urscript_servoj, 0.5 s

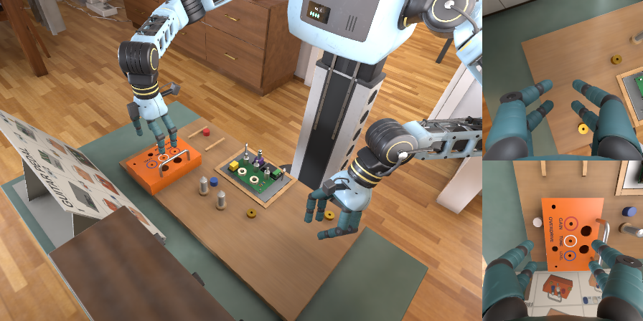R joints 64 33 -69 73 69 -89 -53, 557 -199 124, 0 3 -100, 1 100 3, 83, tips 19 -50 131, 19 50 131, -19 50 131, -19 -49 131. L joints 25 67 -43 118 53 -64 115, 474 265 119, 40 -14 -91, -34 -94 0, 28, tips 19 22 131, 19 -22 131, -19 -22 131, -19 22 131. Torso joints 706. Base. Camera 875 367 665, -54 -46 -71, -68 73 5
servoj([1.1257, 0.5781, -1.2060, 1.2750, 1.2094, -1.5479, -0.9297]) # right
rq_move(65) # right
set_thumb([0.019, -0.050, 0.131]) # right
set_index([0.019, 0.050, 0.131]) # right
set_middle([-0.019, 0.050, 0.131]) # right
set_ring([-0.019, -0.049, 0.131]) # right
servoj([0.4332, 1.1647, -0.7450, 2.0647, 0.9328, -1.1126, 2.0033]) # left
rq_move(192) # left
set_thumb([0.019, 0.022, 0.131]) # left
set_index([0.019, -0.022, 0.131]) # left
set_middle([-0.019, -0.022, 0.131]) # left
set_ring([-0.019, 0.022, 0.131]) # left
set_torso([0.706])
set_base([0.000, 0.000, 0.0000])

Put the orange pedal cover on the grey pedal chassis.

servoj([1.0698, 0.5454, -1.2271, 1.2053, 1.1729, -1.4647, -0.9553]) # right
rq_move(64) # right
set_middle([-0.019, 0.050, 0.132]) # right
set_ring([-0.019, -0.050, 0.131]) # right
servoj([0.4342, 1.1628, -0.7453, 2.0635, 0.9321, -1.1135, 2.0026]) # left
set_base([0.000, 0.000, -0.0001])
